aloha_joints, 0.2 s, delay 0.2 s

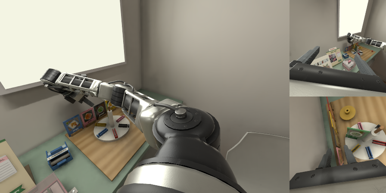R joints 74 43 -59 63 -143 113 111, 534 -473 154, -9 -54 -84, -96 27 -7, 38. L joints 19 58 46 135 -63 74 -11, 304 240 439, 60 -79 -11, -79 -57 -22, 110. Torso joints 332. Base. Head -70 28. Camera 70 -86 473, 29 -83 -47, -94 -33 0
[0.333, 1.008, 0.798, 2.356, -1.094, 1.286, -0.186, 1.00, 1.295, 0.749, -1.022, 1.092, -2.501, 1.974, 1.934, 0.35, 0.332, 0.000, 0.000, 0.000, -1.229, 0.494]

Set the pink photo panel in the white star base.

[0.332, 1.006, 0.799, 2.356, -1.095, 1.287, -0.187, 1.00, 1.300, 0.778, -1.157, 1.089, -2.399, 1.876, 2.009, 0.23, 0.333, 0.000, 0.000, 0.000, -1.227, 0.495]
